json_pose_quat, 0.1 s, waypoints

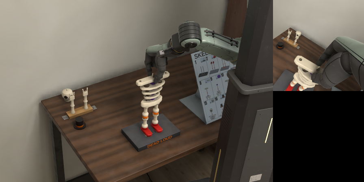R 149 299 277, -2 10 -99, 97 26 1, 9, tips 20 38 148, 20 79 150, 8 54 76, -14 52 68. Base. Camera -1129 776 1216, 76 -25 -60, -28 -96 3
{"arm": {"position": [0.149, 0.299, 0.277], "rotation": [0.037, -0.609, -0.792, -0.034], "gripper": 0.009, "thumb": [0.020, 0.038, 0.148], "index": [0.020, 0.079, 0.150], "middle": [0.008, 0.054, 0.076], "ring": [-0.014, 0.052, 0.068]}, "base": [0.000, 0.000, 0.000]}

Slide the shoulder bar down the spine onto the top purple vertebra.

{"arm": {"position": [0.149, 0.299, 0.275], "rotation": [0.043, -0.605, -0.794, -0.033], "gripper": 0.012, "thumb": [0.020, 0.036, 0.148], "index": [0.020, 0.080, 0.150], "middle": [0.008, 0.053, 0.077], "ring": [-0.014, 0.051, 0.068]}}
